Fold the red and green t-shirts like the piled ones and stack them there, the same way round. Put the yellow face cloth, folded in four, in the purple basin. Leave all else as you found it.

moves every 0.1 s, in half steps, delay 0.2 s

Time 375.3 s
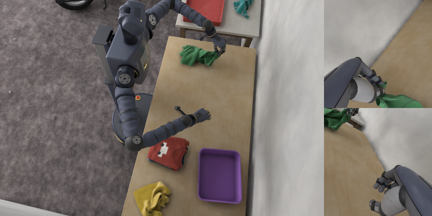C563 R554862417521597515578474557025t515527624i521567625m504566625r487566621l473569609e461799355 L594862541514598489423518561000t515461625i520447626m504448625r487453622l472451609e509814614

hold
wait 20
R501500514t500493500i500507500m500508500r500508500l500508500
R502500532499500502500t500492500
R504500553i500506500
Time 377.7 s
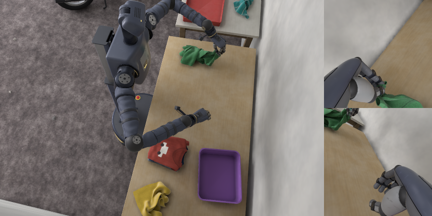C563 R554862417521597515578474557025t515527624i521567625m504566625r487566621l473569609e461799355 L594862541514598489423518561000t515461625i520447626m504448625r487453622l472451609e509814614

R504500572498498503500
R502500587496496502500
R502500596496498502500
R501500600497498505500
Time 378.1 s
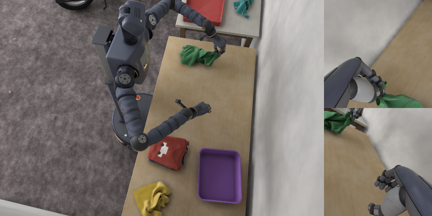C563 R555862430519597514578476558040t515519624i521574625m504574625r487574621l473576609e468802357 L594862541514598489423518561000t515461625i520447626m504448625r487453622l472451609e509814614

R501500600497498505500
R499500599496498502500e572524547
R497502600496498502500e572522552
R495502599497498505500
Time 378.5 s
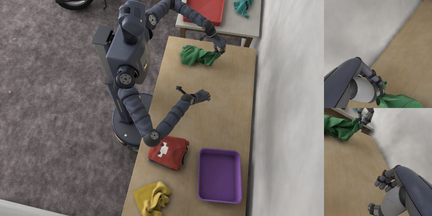C563 R555862452515598512577480560040t515519624i521574625m504574625r487574621l473576609e482808364 L594862541514598489422518561000t515461625i520447626m504448625r487453622l472451609e509814614

R494502596497498505500
R494502596495498504500
R493504598495498504500
R491504599497498505500e559514581
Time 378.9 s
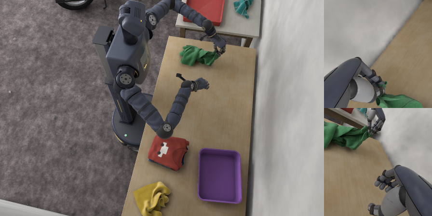C563 R555863471512599510577484562040t515519624i521574625m504574625r487574621l473576609e498813377 L594862541514598489423518561000t515461625i520447626m504448625r487453622l472451609e509814614

R489506598497498505500e553512584
R490510596496498502500e546514587
R487514597495498504500e540514591
R483516597495498504500e533514594
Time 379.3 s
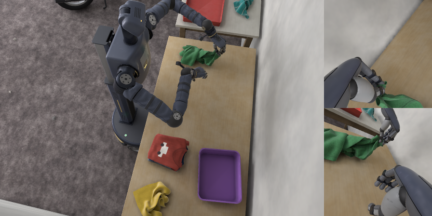C563 R553864495508599507577490563040t515519624i521574625m504574625r487574621l473576609e511817394 L594862541514598489422518561000t515461625i520447626m504448625r487453622l472451609e509814614

R483518597497498505500e527514597
R481520596497498505500e519514597
R479520595495500504500e512512598
R480518586496500502500e503520590
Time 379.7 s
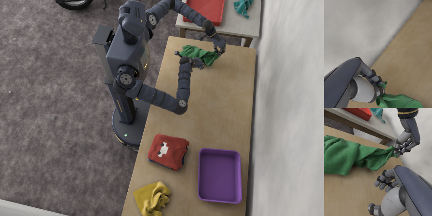C563 R550868516504600504576495565040t515519624i521574625m504574625r487574621l473576609e519820415 L594862541514598489422517561000t515461625i520447626m504448625r487453622l472451609e509814614

R482516573498498503500e489534577
R486512555498498503500e487528557
R490510536
R496506519
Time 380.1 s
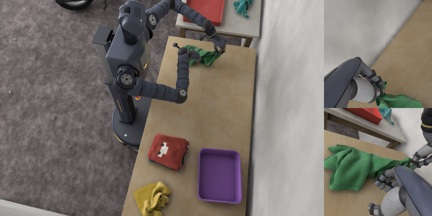C563 R546872534500600501576500566040t515519624i521574625m504574625r487574621l473576609e520825434 L594862541514598489423518561000t515461625i520447626m504448625r487453622l472451609e509814614

hold
R498500499500500500500
hold
hold
Re508484498
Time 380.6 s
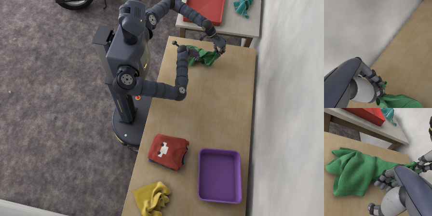C563 R545873537500600500575500566040t515519624i521574625m504574625r487574621l473576609e519826440 L594862541514598489423518561000t515461625i520447626m504448625r487453622l472451609e509814614

Re514468499
Rt500502500i500499500m500499500r500499500l500499500e516462500
R502502504t500505500i500496500m500496500r500495500l500496500
R505506508
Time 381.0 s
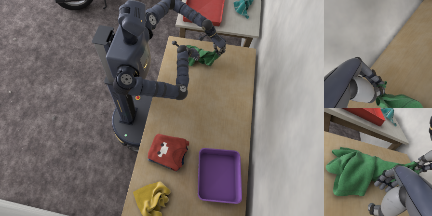C563 R545873537500600500575500566040t515519624i521574625m504574625r487574621l473576609e520823440 L594862541514598489423518561000t515461625i520447626m504448625r487453622l472451609e509814614

R506514513501500498500t500502500i500499500m499500500l500497500e488526512
R510522518t501510498i500496499m500498499e485532517
R511528520501500498500t500501500i500501500m500500501
R513532521502500497500t501507499i500496500m500497500
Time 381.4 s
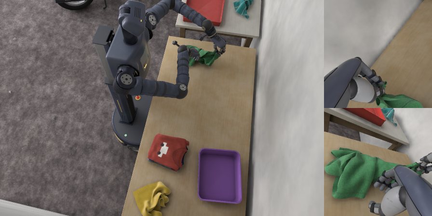C563 R546875539501600500575499566033t515524624i521571625m504572625r487570621l473573609e520823441 L594862541514598489423518561000t515461625i520447626m504448625r487453622l472451609e509814614

R510536518t500496501i500502501m500500501
R506538513502500497500i500500501m500499500
R504538509i500501500
R503538506503500499500
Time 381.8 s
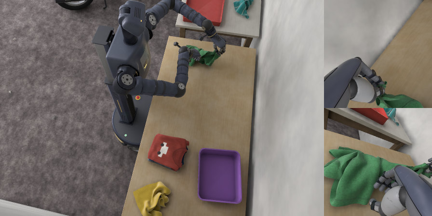C563 R549883543502600501575498566027t515528624i521569625m504570625r487569621l473572609e518827446 L594862541514598489423518561000t515461625i520447626m504448625r487453622l472451609e509814614

R502538504503500499500
R501536503
R499528502501500498500e494506506
R500520500e501496503
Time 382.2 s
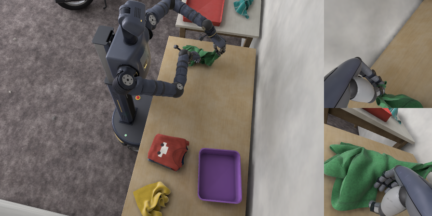C563 R549891545503600503575496566030t515525624i521569625m504570625r487569621l473572609e515831448 L594862541514598489423518561000t515461625i520447626m504448625r487453622l472451609e509814614

R500512500e503494502
hold
hold
hold
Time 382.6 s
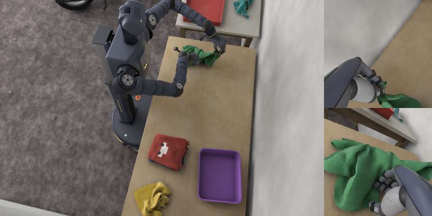C563 R549895545504600503575495566030t515525624i521570625m504570625r487569621l473572609e515832449 L594862541514598489423518561000t515461625i520447626m504448625r487453622l472451609e509814614

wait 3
Ri500499501
hold
hold
R500502500e502494501
hold
Ri500500499
hold
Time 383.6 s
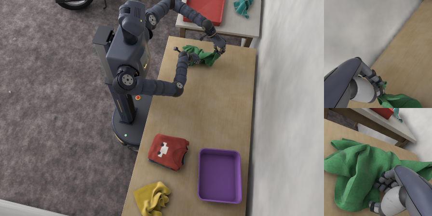C563 R549895545504600503575495566030t515525624i521569626m504570625r487569621l473572609e515831449 L594862541514598489423518561000t515461625i520447626m504448625r487453622l472451609e509814614

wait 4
Rt499499500
Ri499501500
hold
hold
hold
Rt500505500i501496500m500495500r500495500l500495500
R500502500
R500504500i501496500m500495500r500495500l500495500
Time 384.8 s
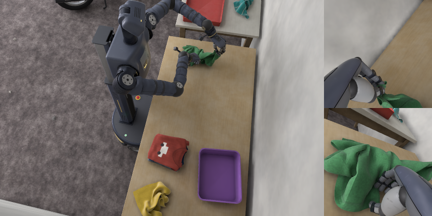C563 R549895545504600503575495566031t515524624i520570625m504570625r487569621l473572609e515831449 L594862541514598489423518561000t515461625i520447626m504448625r487453622l472451609e509814614

Rt500505500i500496500m500495500r500495500l500495500
Ri500496500m500495500r500495500l500495500
Rt500504500i500495500m500495500r500495500l500494500
R501504498t501505500i500495500m500494500r500495500l500494500
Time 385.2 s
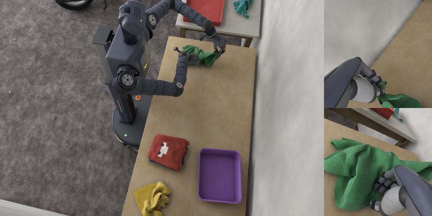C563 R549895545504600503575495566021t515529624i521566625m504564626r487563621l472566609e515831450 L594862541514598489423518561000t515461625i520447626m504448625r487453622l472451609e509814614

Rt501505500i500494500m500494500r500495500l500494500
R498504499t500505500i500494500m500494500r500495500l500494500
Rt500506500i500493500m500494500r500495500l500494500
Rt500506499i500493499m500494499r500495500l500494500
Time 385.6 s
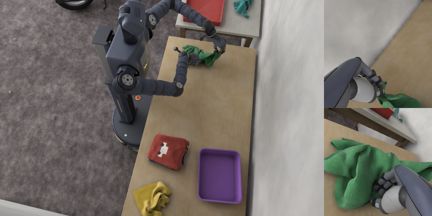C563 R549895545504600503575495566010t515534625i521561626m504556626r487556621l472558610e515831450 L594862541514598489423518561000t515461625i520447626m504448625r487453622l472451609e509814614

R499506497t500507499i500492499m500493499r500495500l501494500
Rt500507499i500492499m500494499r500495500
Rt501504499i499496499m500498499
Rt502519493i499488495m501493496
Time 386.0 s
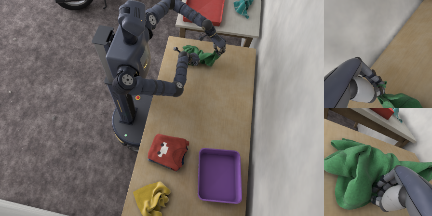C563 R549895545504600503575495566002t515537625i522556627m504551627r487550622l472551610e515831450 L594862541514598489423518561000t515461625i520447626m504448625r487453622l472451609e509814614

Rt504532486i498482492m501489494
Rt505539480i498478490m501487493
hold
L500500500
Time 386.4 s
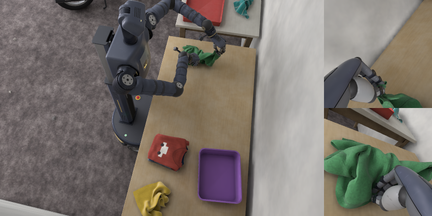C563 R549895545504600503575495566000t515539625i522553626m503550626r487548622l473549610e515831450 L594862541514598489423518561000t515461625i520447626m504448625r487453622l472451609e509814614

Rt504536481
Rm499487493
hold
hold
hold
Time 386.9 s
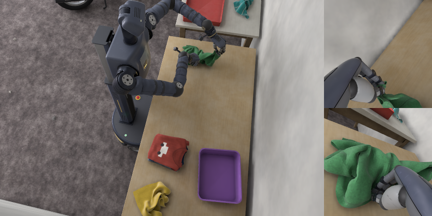C563 R549895545504600503575495566000t516541625i521554626m505551627r487547622l473549610e515831449 L593862541514598489423518561000t515461625i520447626m504448625r487453622l472451609e509814614

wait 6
R501498498
R501494498e495510497
R502488497e495512497
R500480496499502502500e497508494
